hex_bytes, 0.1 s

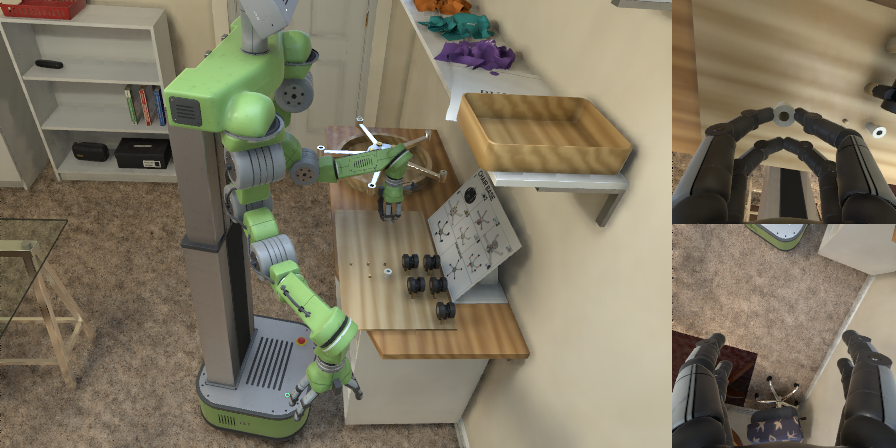R 48 1003 555, 0 100 0, 93 0 37, 126, tips 18 -74 147, 18 74 147, -18 74 147, -18 -74 147. L 261 1082 1310, 0 100 -1, 24 -1 -97, 18, tips 19 17 146, 18 -17 146, -18 -5 142, -18 5 142. Base. Camera 1978, 5 65 76, 100 -7 0

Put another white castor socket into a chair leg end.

80080080080080080000080080080080080080080080080080080080085B6A87BD80180169CF9A800800800800800800800800800800800800800800800
